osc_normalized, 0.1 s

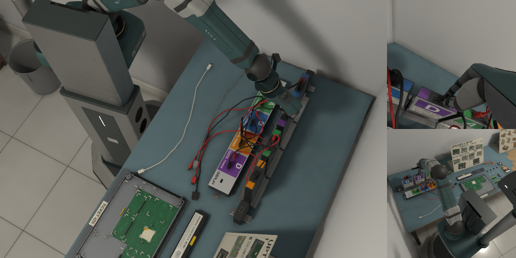R -17 -653 176, 15 2 -99, -33 -94 -7, 0, tips 12 39 125, 17 54 126, 7 45 63. Base. Camera -722 -698 1431, 39 22 -89, 35 -93 -7

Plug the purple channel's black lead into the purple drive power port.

[0.005, 0.001, 0.000, 0.013, 0.016, 0.028, 0.99, 0.000, 0.000, 0.000, 0.000, 0.000, 0.000, 0.000, 0.000, 0.000, 0.000, 0.000, 0.000]
